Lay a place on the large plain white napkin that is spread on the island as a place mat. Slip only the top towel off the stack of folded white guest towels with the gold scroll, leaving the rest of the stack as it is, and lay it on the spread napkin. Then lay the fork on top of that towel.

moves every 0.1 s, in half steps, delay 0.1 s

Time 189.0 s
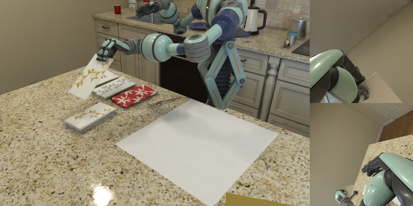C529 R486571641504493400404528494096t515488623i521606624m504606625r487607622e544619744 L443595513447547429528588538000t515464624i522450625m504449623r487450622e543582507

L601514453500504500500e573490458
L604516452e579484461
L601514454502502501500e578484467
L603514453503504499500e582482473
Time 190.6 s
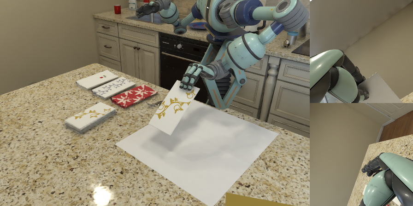C529 R486570640504493400404528494096t515488623i521606624m504606625r487607622e544619744 L528610472441550437534587537000t515464624i522450625m504449623r487450622e623548497

L574544465
L551558475
L527564487500500500500
L510560496
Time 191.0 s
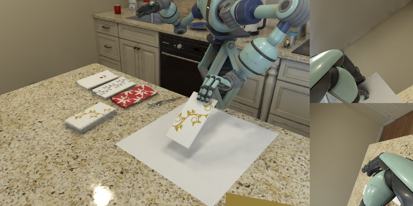C529 R487570640504493400404528494096t515488623i521606624m504606625r487607622e544619744 L539619467441550437534587537000t515464624i522450625m504449623r487450622e624548497

L507552503502500496500
R504498502 L511546509504500495500
L514542512507500494500
L514542512507500494500
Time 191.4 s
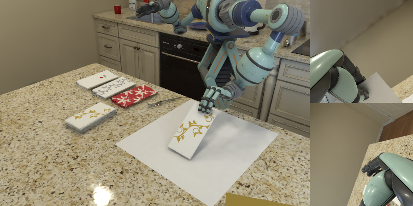C529 R486570640504493400404528494096t515488623i521606624m504606625r487607622e544619744 L541631468442553439536585539000t515464624i522450625m504449623r487450622e616555493

L513544512507500492500
L513546512507500492500
L511546509507498492500t500488496i499508497m500502499r501503499
L511546509507498492500
